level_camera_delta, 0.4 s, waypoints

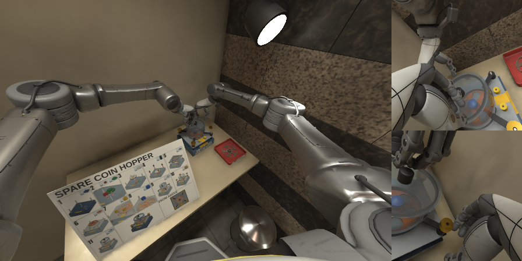R 36 542 678, 0 100 0, -96 0 27, 39, tips 14 24 134, 25 80 136, 6 77 135, -11 78 131. L -34 481 541, 0 100 -1, -59 -1 -81, 10, tips 16 -38 135, 25 -64 135, 6 -64 135, -11 -64 132. Base. Head -10 44. Camera 648, 0 70 72, 100 0 0

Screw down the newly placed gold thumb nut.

R476501505500500500498t500500500i500496499m500500500r500499500 L500516500501500500498t501497499i501497501m500500500r500500500 B500500500 E500501
